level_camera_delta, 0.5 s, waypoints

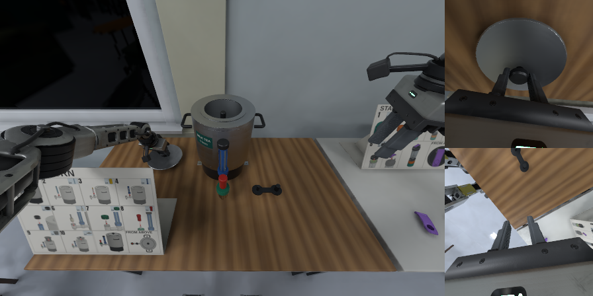R 331 215 224, 0 100 0, 35 0 94, 34. L -295 544 508, 7 94 33, -98 0 21, 37. Base. Head 0 45. Camera 585, 0 71 71, 100 0 0

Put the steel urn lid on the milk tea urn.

R500500500 L507321509501504499486 B500500500 E500499
